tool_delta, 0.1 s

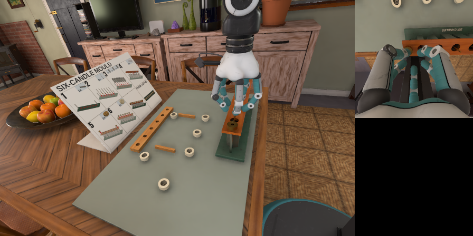R 129 263 423, 0 100 0, 98 1 18, 36, tips 0 -26 146, 24 -8 147, 15 21 147, -15 21 147, -25 -8 147. Base. Camera 455, -7 56 83, 99 12 0

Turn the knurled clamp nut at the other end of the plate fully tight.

R523516490499500458501t500500500i500500499m501499500r500500500l501500500 B500500500
